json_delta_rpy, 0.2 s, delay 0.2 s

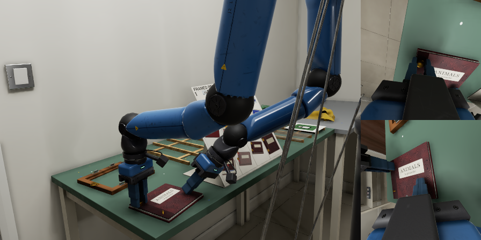R 374 60 29, 57 36 -74, 0 -90 -44, 0. L 457 189 27, 0 0 -100, 2 -100 0, 22. Base. Camera -123 747 433, 58 -78 -21, -81 -59 -5

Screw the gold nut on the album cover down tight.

{"right": {"grip": 0.01}, "left": {"position": {"x": 0.1, "y": -0.1, "z": 0.1}, "rotation": {"roll": 0.0, "pitch": -0.1, "yaw": -24.5}, "grip": 0.00}}
